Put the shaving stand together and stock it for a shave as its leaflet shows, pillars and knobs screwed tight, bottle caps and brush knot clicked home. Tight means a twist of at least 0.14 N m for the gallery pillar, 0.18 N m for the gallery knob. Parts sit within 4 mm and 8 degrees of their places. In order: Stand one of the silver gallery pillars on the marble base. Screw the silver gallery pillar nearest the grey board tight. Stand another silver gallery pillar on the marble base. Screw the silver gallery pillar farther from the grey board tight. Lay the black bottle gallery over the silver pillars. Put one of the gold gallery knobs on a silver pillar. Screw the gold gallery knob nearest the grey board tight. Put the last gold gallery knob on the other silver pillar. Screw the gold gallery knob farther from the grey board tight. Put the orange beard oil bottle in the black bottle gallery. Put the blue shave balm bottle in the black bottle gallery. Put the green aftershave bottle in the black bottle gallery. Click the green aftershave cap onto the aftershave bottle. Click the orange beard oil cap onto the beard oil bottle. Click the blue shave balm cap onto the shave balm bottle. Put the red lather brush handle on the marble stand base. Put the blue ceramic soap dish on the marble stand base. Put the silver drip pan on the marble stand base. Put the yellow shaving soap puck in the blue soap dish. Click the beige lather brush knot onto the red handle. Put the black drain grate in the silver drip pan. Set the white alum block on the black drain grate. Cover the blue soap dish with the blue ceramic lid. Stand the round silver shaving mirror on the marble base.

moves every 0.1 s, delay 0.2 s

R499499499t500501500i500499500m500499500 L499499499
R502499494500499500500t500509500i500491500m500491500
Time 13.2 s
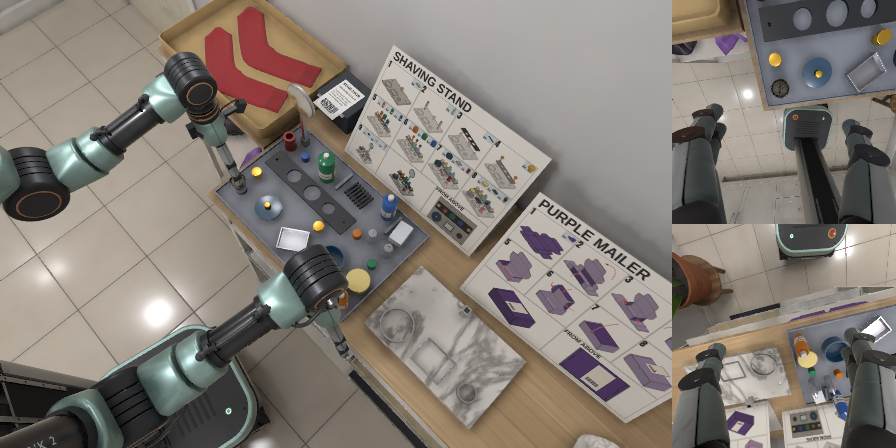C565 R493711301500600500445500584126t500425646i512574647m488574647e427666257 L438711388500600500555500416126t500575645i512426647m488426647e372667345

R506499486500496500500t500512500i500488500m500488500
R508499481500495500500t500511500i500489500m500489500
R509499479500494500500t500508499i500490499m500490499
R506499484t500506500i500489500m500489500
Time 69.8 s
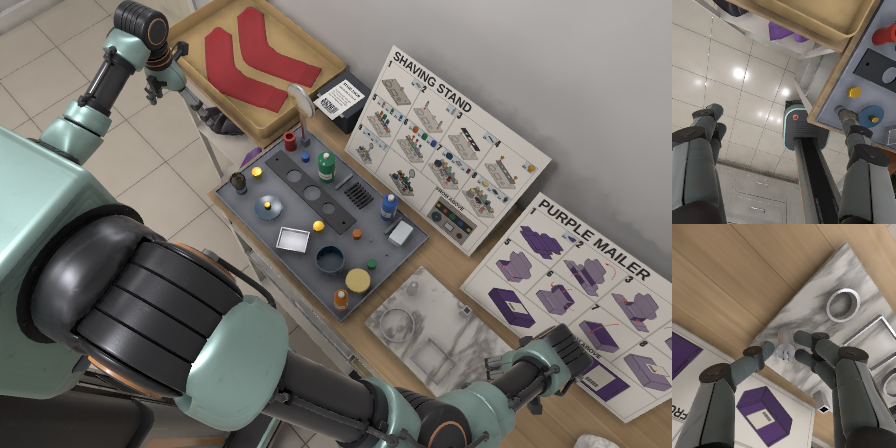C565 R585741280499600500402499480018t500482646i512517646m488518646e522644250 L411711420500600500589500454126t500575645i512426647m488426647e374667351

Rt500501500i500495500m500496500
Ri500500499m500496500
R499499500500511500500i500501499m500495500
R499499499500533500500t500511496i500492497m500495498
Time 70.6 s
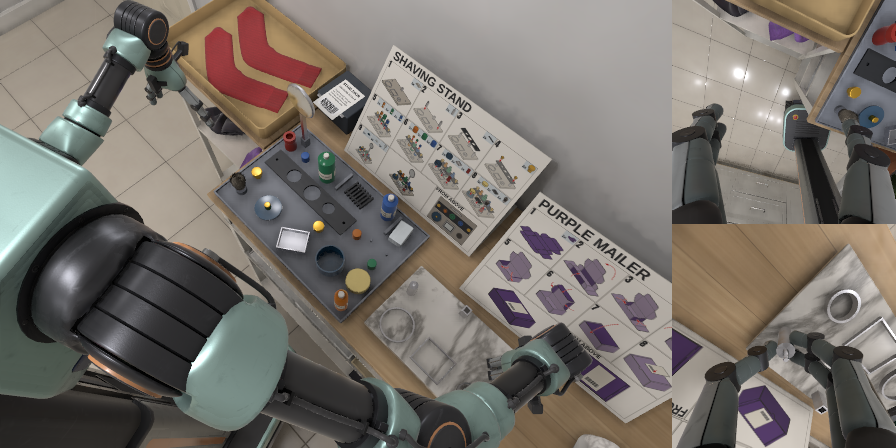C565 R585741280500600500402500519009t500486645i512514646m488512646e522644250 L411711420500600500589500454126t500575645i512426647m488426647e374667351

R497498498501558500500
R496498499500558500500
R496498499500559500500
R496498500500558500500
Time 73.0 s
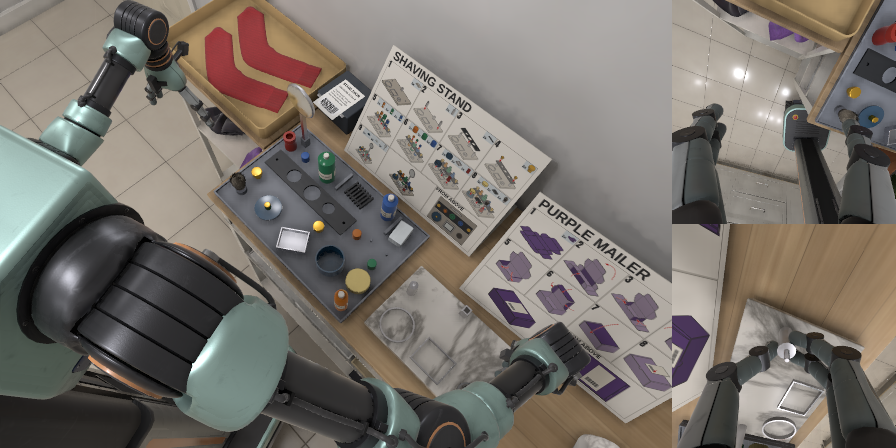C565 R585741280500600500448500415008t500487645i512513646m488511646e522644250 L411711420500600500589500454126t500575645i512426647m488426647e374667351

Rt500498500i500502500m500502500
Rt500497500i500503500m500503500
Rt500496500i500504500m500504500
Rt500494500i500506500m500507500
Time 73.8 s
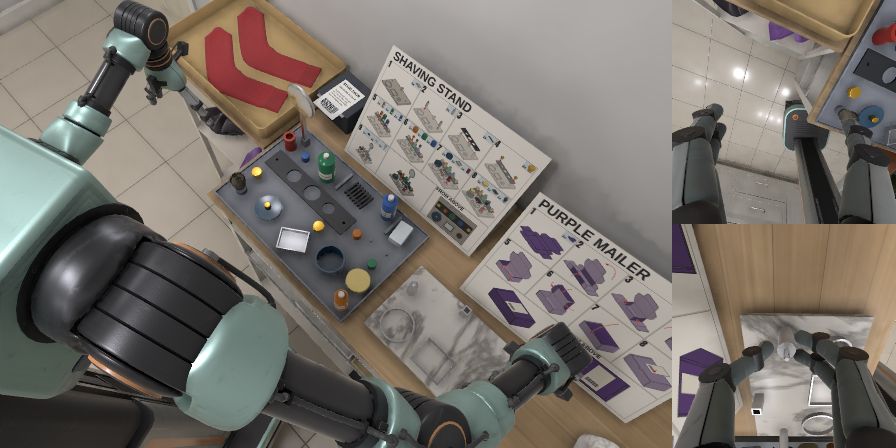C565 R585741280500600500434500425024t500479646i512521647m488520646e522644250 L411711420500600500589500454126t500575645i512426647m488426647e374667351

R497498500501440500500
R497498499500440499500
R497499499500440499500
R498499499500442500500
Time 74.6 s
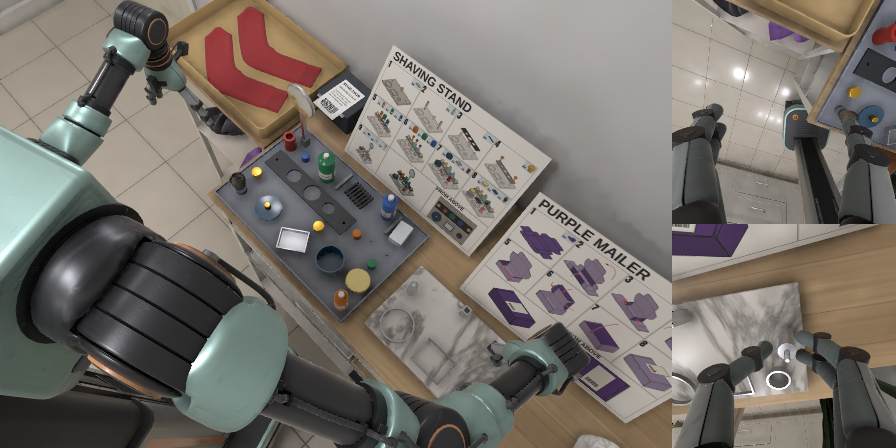C565 R584741280500600500576500435025t500479646i512521647m488520646e521644249 L411711420500600500589500454126t500575645i512426647m488426647e374667351

R498498498500443500500
R499499498500442500500
R499499498501442500500
R499498499501443500500
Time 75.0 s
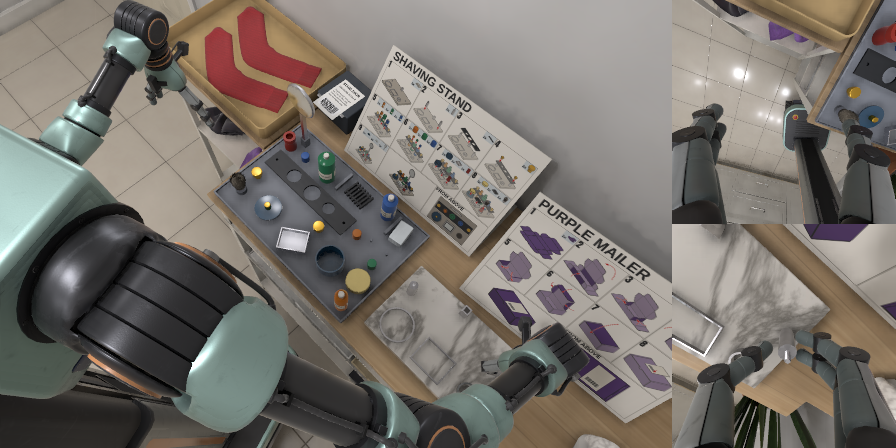C565 R584741280500600500599500514025t500479646i512521647m488520646e521644249 L411711420500600500589500454126t500575645i512426647m488426647e374667351

R500498498500442499500
R500498499500441499500
R500499499500443500500
R500499499500442500500
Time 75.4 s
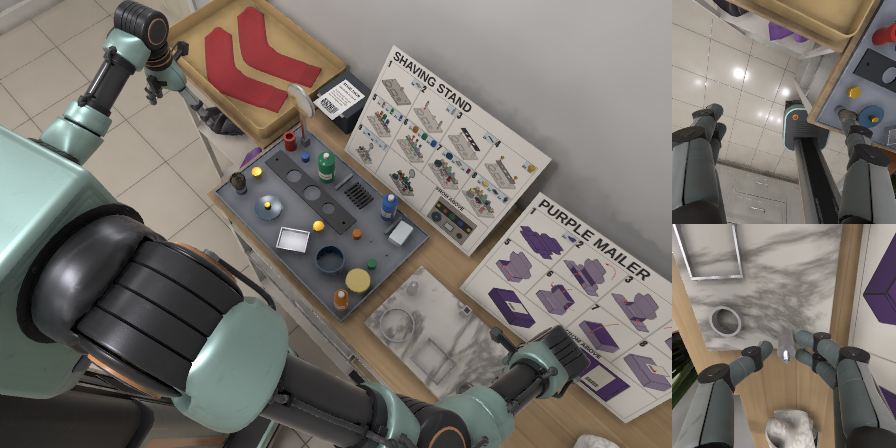C565 R584741279500600500556500583025t500479646i512521647m488520646e521644248 L411711420500600500589500454126t500575645i512426647m488426647e374667351

R500499500500441500500
R500498500500441500500
R499498500500441500500
R499499500500442499500
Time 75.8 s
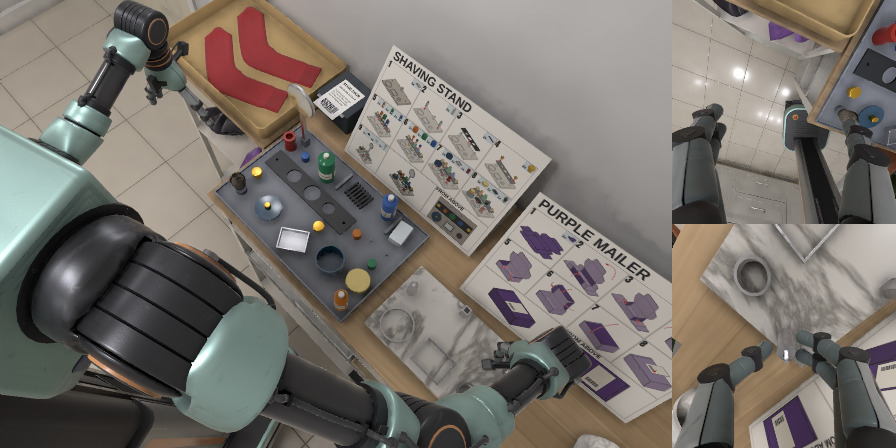C565 R585741279500600500475500597025t500479646i512521647m488520646e522644249 L411711420500600500589500454126t500575645i512426647m488426647e374667351

R499499500500443499500
R499499501500441500500
R499498501500442500500t500506499i500494499m500495500
R499498501500443500500
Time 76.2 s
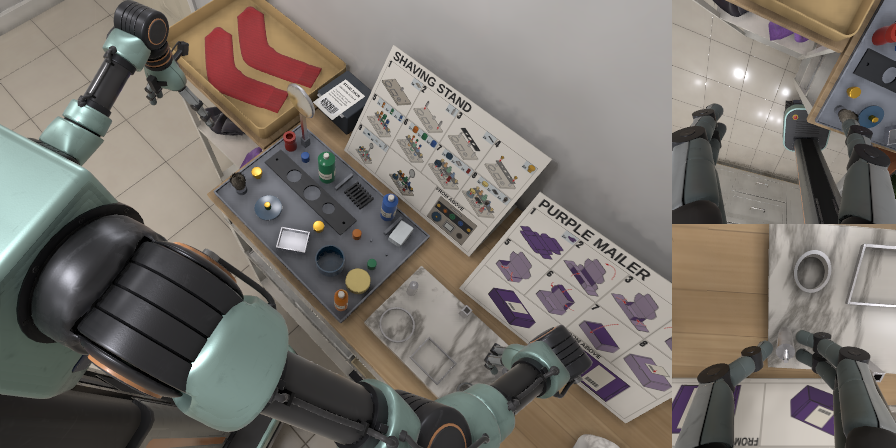C565 R585741280500600500411500545025t500479646i512521647m488520646e522644250 L411711420500600500589500454126t500575645i512426647m488426647e374667351

R499498500500451499500t500506500i500494500
R499499500500472499500t500505500i500495500m500495500
R498499500500491500500t500499500i500495500m500495500
R498499500i500499500m500495500
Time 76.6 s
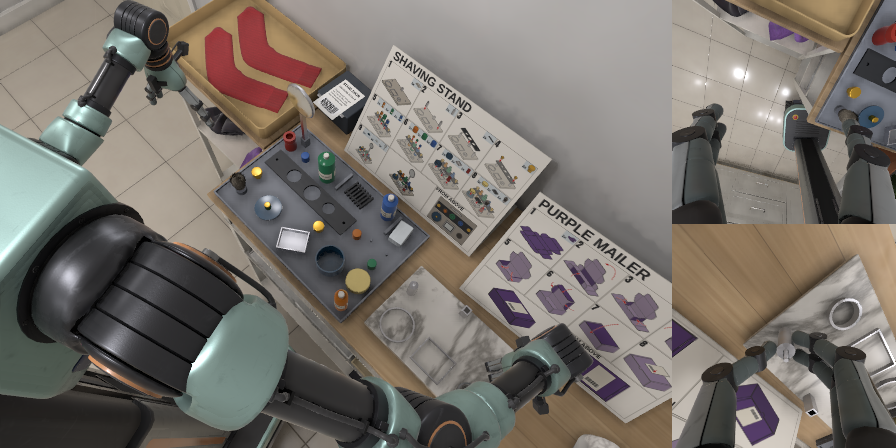C565 R585741280500600500404500473014t500484646i512516647m488516646e522644250 L411711420500600500589500454126t500575645i512426647m488426647e374667351

Rt500509497i500494498m500495498
Rt500520491i500488494m500490495
Rt500524489i500484493m500487493
R499498500500502500500t500519491i500486494m500488495
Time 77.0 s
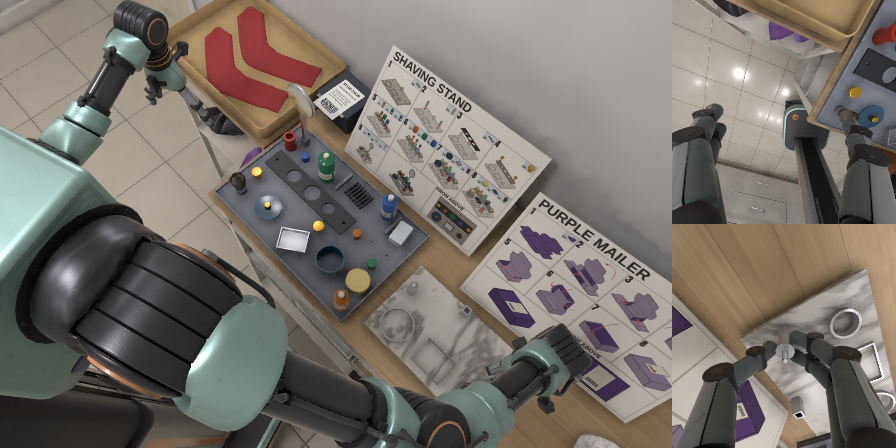C565 R585741280500600500405500470010t500486645i512513647m488513646e522644250 L411711420500600500589500454126t500575645i512426647m488426647e374667351

R498498499500519500500t500519491m500488495
R498498499500541500500i500485494m500487495
R498498499500554500500t500520491
R498498499500559500500t500522489i500483492m500485493
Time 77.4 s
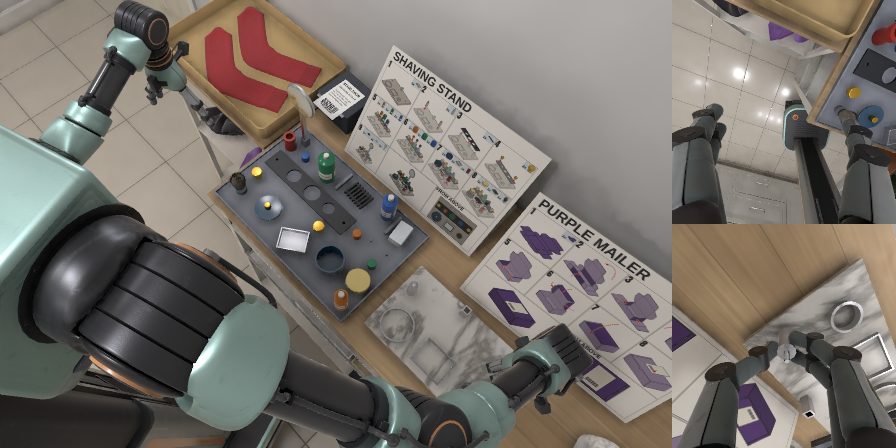C565 R585741280500600500400500498009t500487645i512513646m488513646e522644250 L411711420500600500589500454126t500575645i512426647m488426647e374667351

R497498499500559500500t500524487i500481491m500483492
R497498499500558500500t500525487i500480491
R497498499500559500500
R496498499500558500500
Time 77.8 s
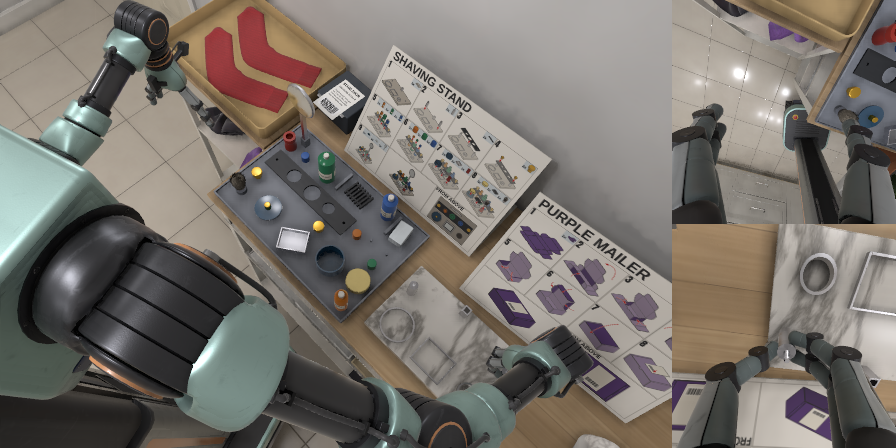C565 R585741279500600500433500574008t500487645i512513646m488512646e522644250 L411711420500600500589500454126t500575645i512426647m488426647e374667351

R496498500500558500500
R496498500500558500500
R496498500500558500500
R497498501500559500500
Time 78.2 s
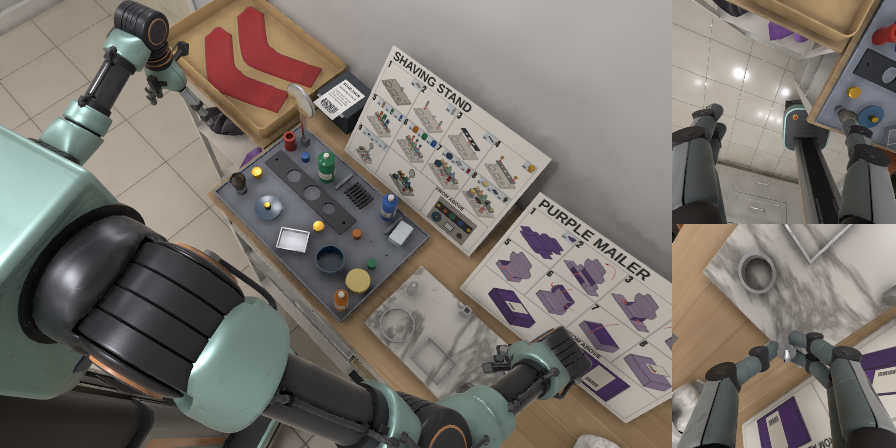C565 R585741279500600500511500599008t500487645i512513646m488512646e522644249 L411711420500600500589500454126t500575645i512426647m488426647e374667351

R497498501500558500500
R497498501500557500500
R497498502500558500500
R498498502500559500500
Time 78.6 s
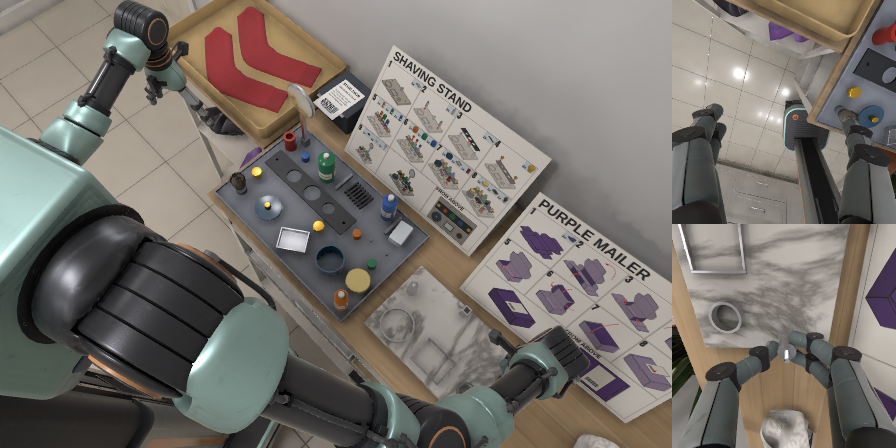C565 R584741279500600500582500558008t500487645i512513646m488512646e521644248 L411711420500600500589500454126t500575645i512426647m488426647e374667351

R498498502500558500500
R498498502500558500500
R499498502500559500500
R499498501500558500500
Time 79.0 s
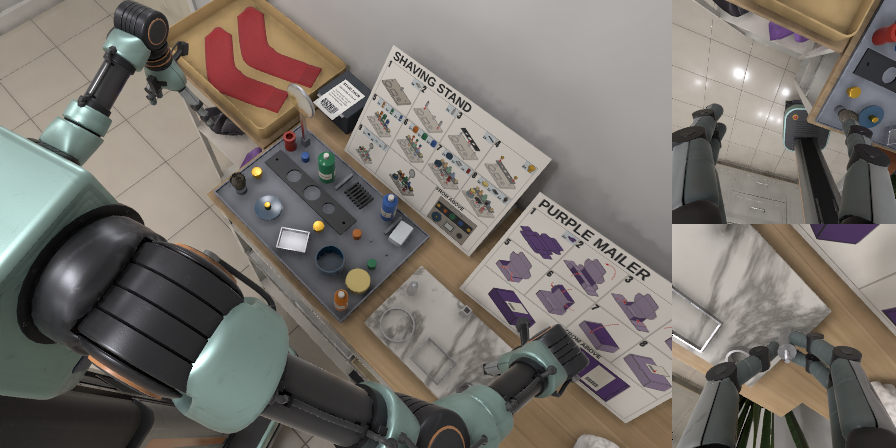C565 R584741280500600500597500476008t500488645i512513646m488513646e521644249 L411711420500600500589500454126t500575645i512426647m488426647e374667351

R499498501500557500500
R500498501500558500500
R500498500500559500500
R500498500500559500500
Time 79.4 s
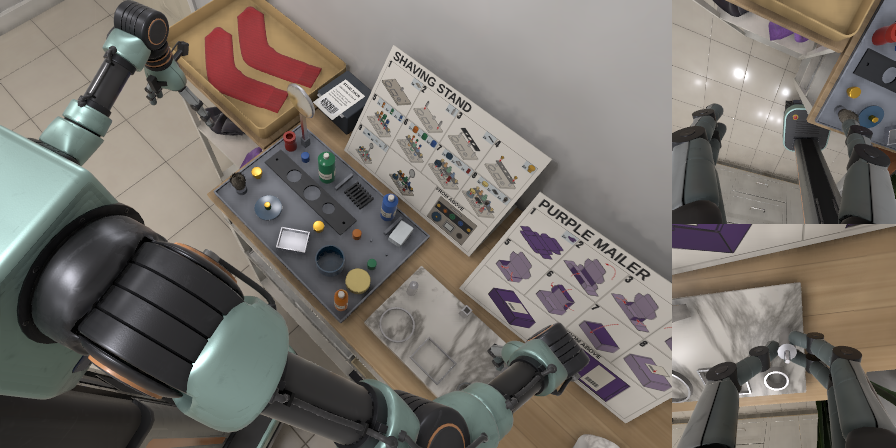C565 R584741280500600500548500412008t500488645i512513646m488513646e521645250 L411711420500600500589500454126t500575645i512426647m488426647e374667351

R500498500500558500500
R499498499500559500500
R499498499500559500500
R499497499500546500500t500513494i500490496m500491496
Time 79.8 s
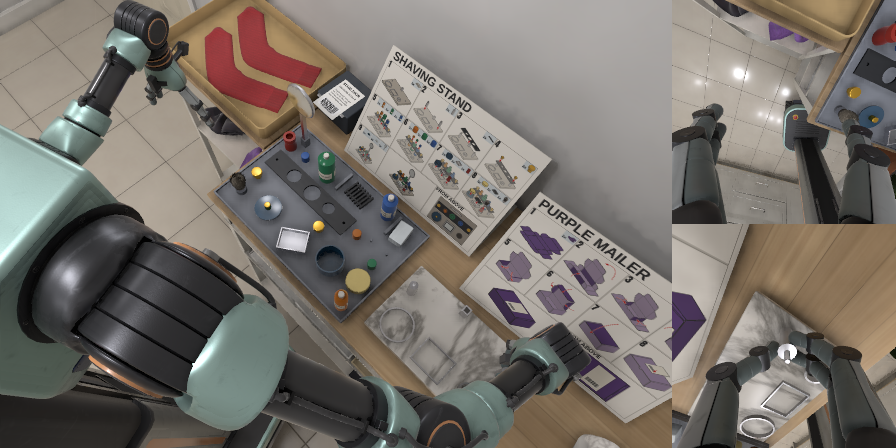C565 R585741281500600500465500406008t500488645i512513646m488513646e522645250 L411711420500600500589500454126t500575645i512426647m488426647e374667351

R498497499500523500500t500501500i500499500m500500501
Rt500499500i500501500m500501500
R498497500t500498500i500502500m500503500
Rt500497499i500503499m500504499
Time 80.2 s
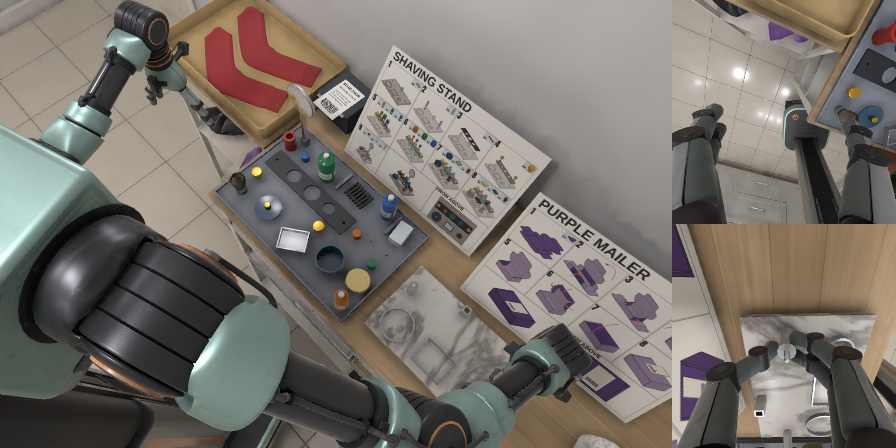C565 R585741280500600500430500429012t500485646i512515647m488514647e522644250 L411711420500600500589500454126t500575645i512426647m488426647e374667351

Rt500495500i500505500m500506500
Rt500494500i500505500
R499498499500498500500t500496500
R499499499500481500500t500498500i500501500
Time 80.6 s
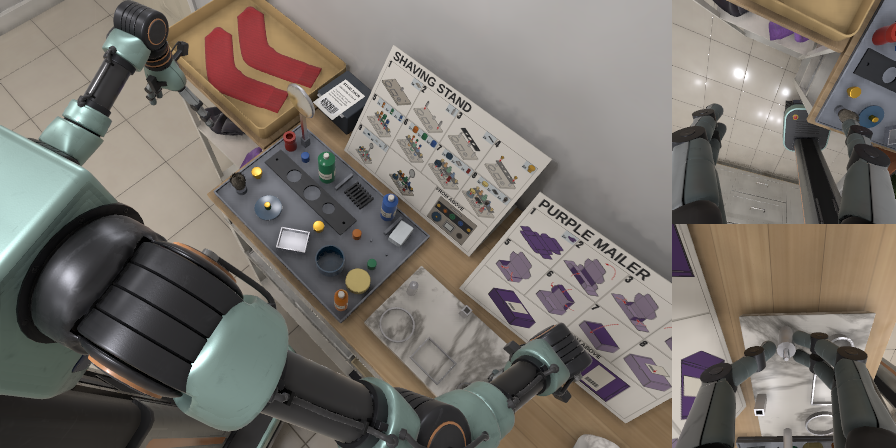C565 R585741280500600500430500429021t500481645i512519646m488519646e522644250 L411711420500600500589500454126t500575645i512426647m488426647e374667351

R498499500500459499500
R497499500500445499500
R497498500500442500500
R497498499500442500500
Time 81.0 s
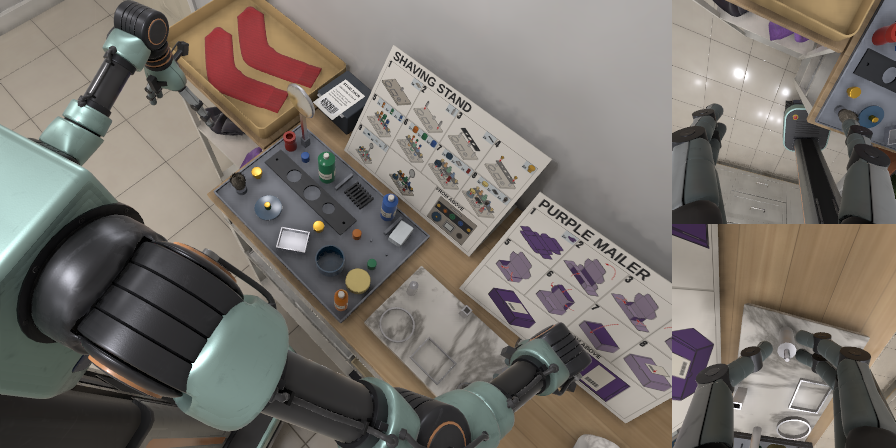C565 R585741281500600500472500404024t500479645i512520647m488520646e522644249 L411711420500600500589500454126t500575645i512426647m488426647e374667351

R497499499500442500500
R498499499500442499500
R498499499500441500500
R498499498500442500500
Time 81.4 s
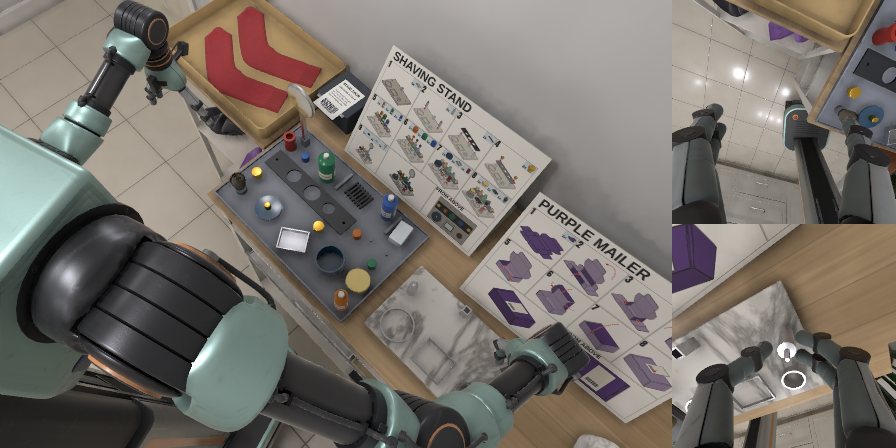C565 R584741280500600500554500416024t500479645i512520647m488520646e521644249 L411711420500600500589500454126t500575645i512426647m488426647e374667351

R498499499500442500500
R498499499500441500500
R498498499500442500500
R499498498501442500500
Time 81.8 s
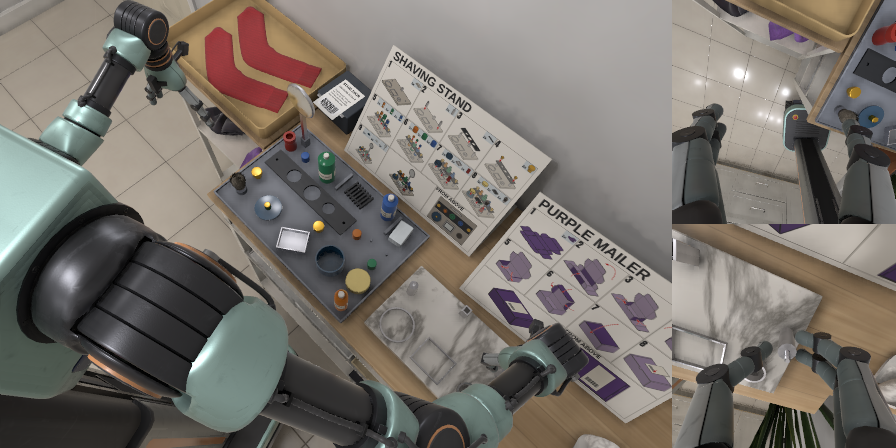C565 R584741280500600500599500484024t500479645i512520647m488520646e521644249 L411711420500600500589500454126t500575645i512426647m488426647e374667351

R500498498501442500500
R500499498500442500500
R499499499500442499500
R499499499500441499500
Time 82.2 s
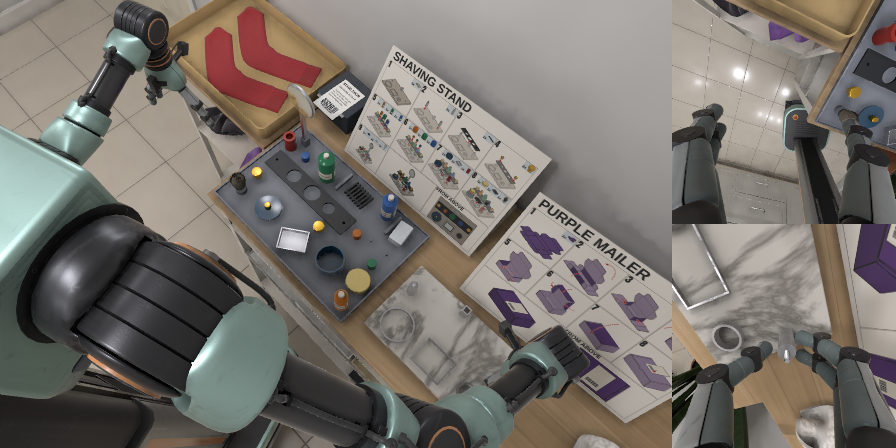C565 R584741279500600500577500563024t500479645i512520647m488520646e521644249 L411711420500600500589500454126t500575645i512426647m488426647e374667351

R500498499500441500500
R500498499500441500500
R500498500500442500500
R500499500500443500500
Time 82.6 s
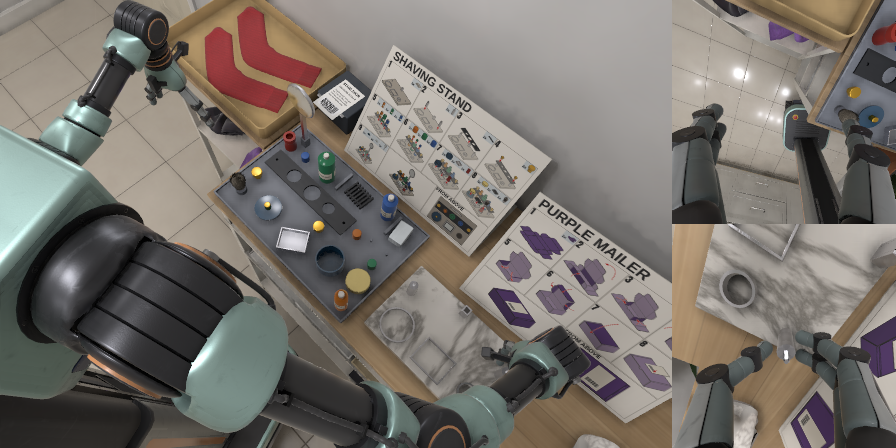C565 R585741279500600500502500600024t500479645i512520647m488520646e522644249 L411711420500600500589500454126t500575645i512426647m488426647e374667351

R500499500500441500500
R499499500500441499500
R499498500500441499500
R499498500500441500500i500499500
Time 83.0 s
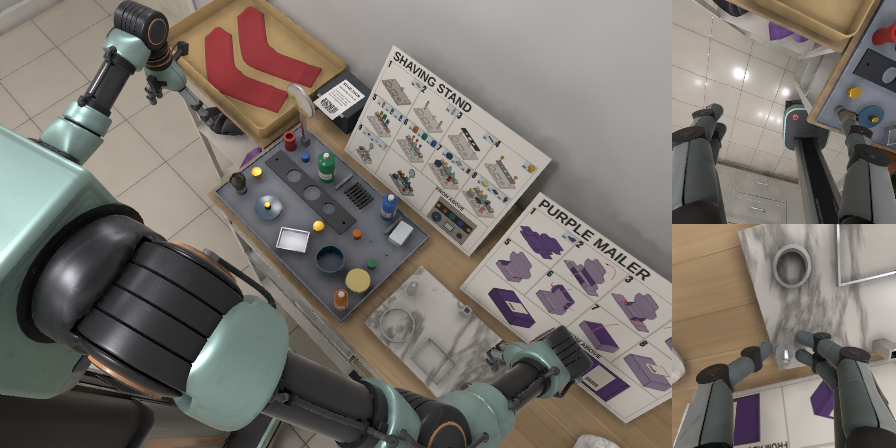C565 R585741280500600500428500569024t500479645i512520647m488520646e522644250 L411711420500600500589500454126t500575645i512426647m488426647e374667351

R499498501500442500500t500505500i500495500m500496500
R499499502500443500500
R499499501500455499500i500495500m500496500
R499498500500476500500t500505500i500495500m500496500
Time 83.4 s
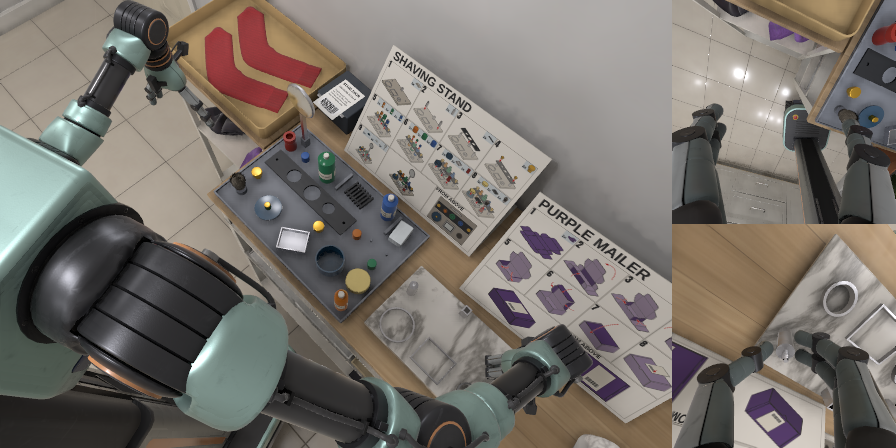C565 R585741280500600500400500492018t500482645i512517647m488518646e522644250 L411711420500600500589500454126t500575645i512426647m488426647e374667351

R499498499500493500500t500505500i500495500m500496500
Rt500499500i500499500m500496500
Rm500496500
R498499500500513500500t500510496i500491497m500494498
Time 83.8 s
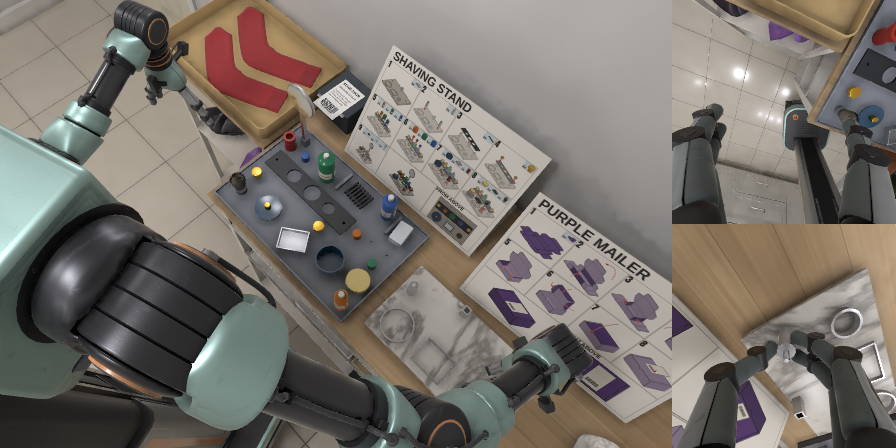C565 R585741280500600500404500471013t500485646i512515647m488514647e522644250 L411711420500600500589500454126t500575645i512426647m488426647e374667351

R499499499500535500500t500520491i500484493m500488494
R499499499500552500500t500518493i500487495m500489495
R498498498500558500500t500519492i500485494m500488495
R498498498500559499500t500522489i500482492m500485493
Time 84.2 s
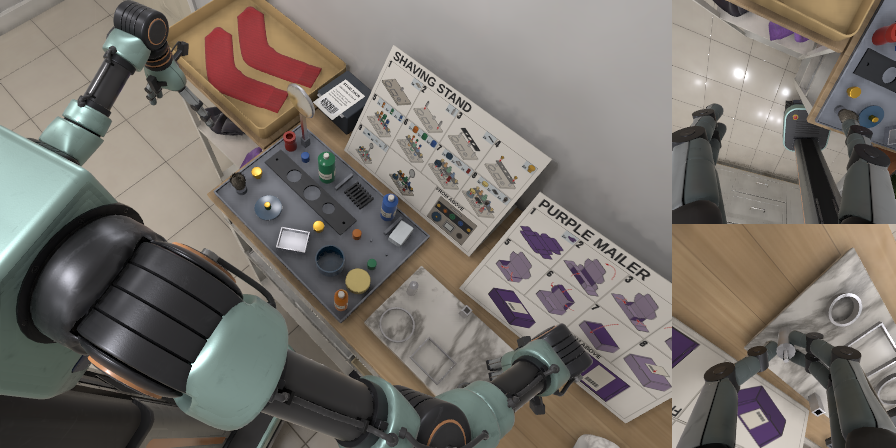C565 R585741280499600500401499513009t500486645i512513646m488512646e522644250 L411711420500600500589500454126t500575645i512426647m488426647e374667351

R497498499500558500500t500524487i500480491m500484492
R497498499500558500500t500525487m500482492
R497498499500559500500m500483492
R496498499500558500500
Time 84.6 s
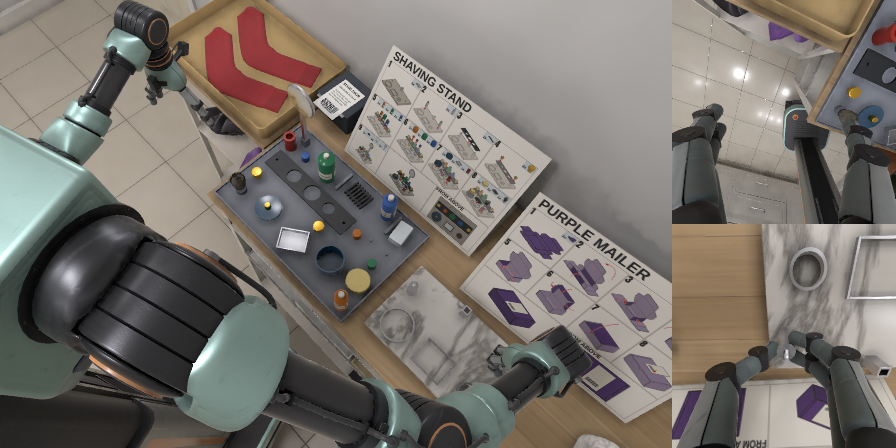C565 R585741279500600500445500583008t500487645i512513646m488512645e522644249 L411711420500600500589500454126t500575645i512426647m488426647e374667351

R496498500500559500500
R496498500500559500500
R496498501500559500500
R497498501500558500500
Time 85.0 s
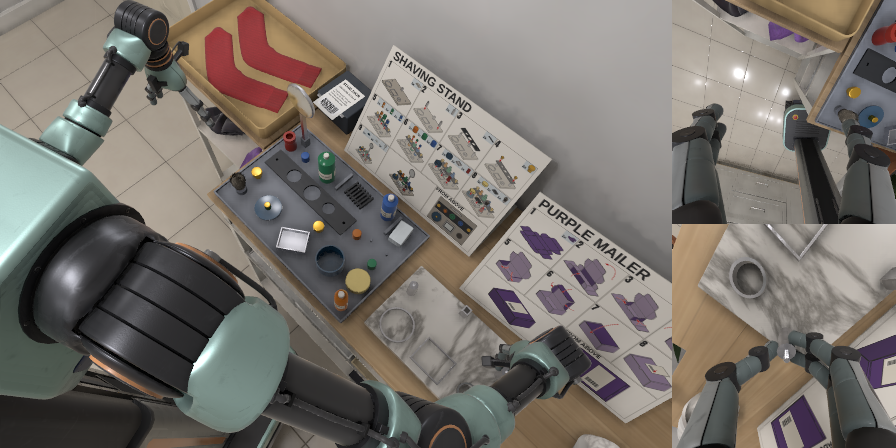C565 R585741279500600500527500596008t500487645i512513646m488512645e521644249 L411711420500600500589500454126t500575645i512426647m488426647e374667351

R497498501500558500500
R497498501500558500500
R497498502500558500500
R498498502500558500500
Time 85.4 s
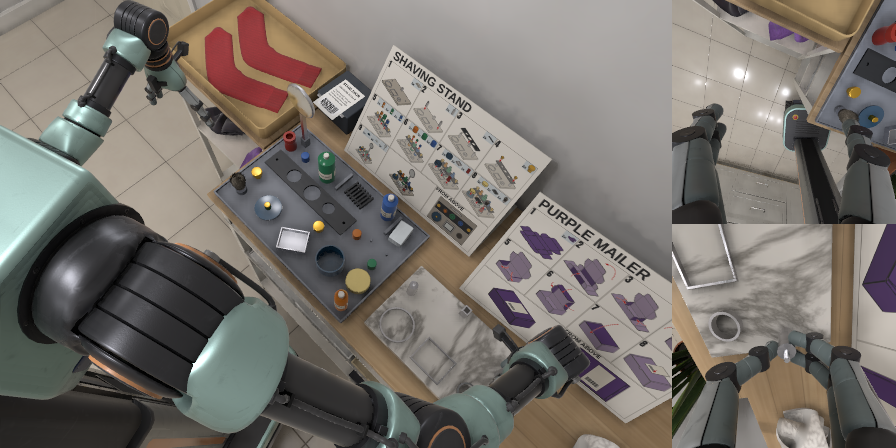C565 R584741279500600500590500545008t500487645i512513646m488512645e521644249 L411711420500600500589500454126t500575645i512426647m488426647e374667351

R498498502500558500500
R498498502500558500500
R499498502500558500500
R499498501500558500500t500524487i500479490
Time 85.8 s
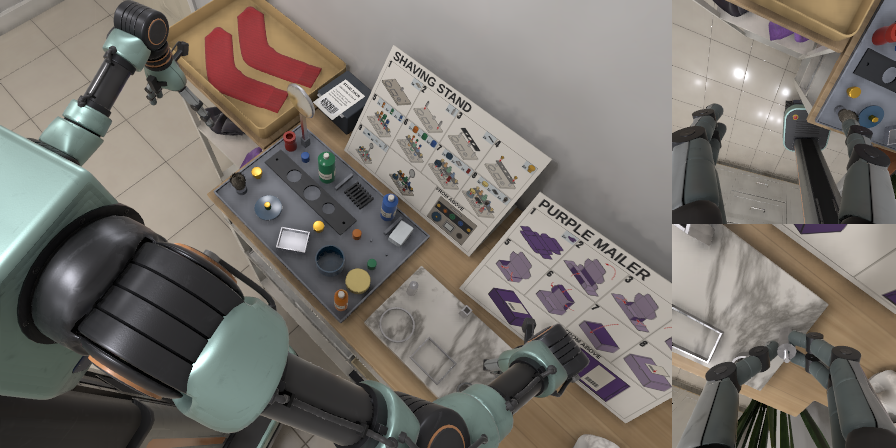C565 R584742280500600500592500462008t500487645i512513646m488512646e521644249 L411711420500600500589500454126t500575645i512426647m488426647e374667351

R499498501500558499500
R500498501500559500500
R500498500500558500500
R500498500500558500500
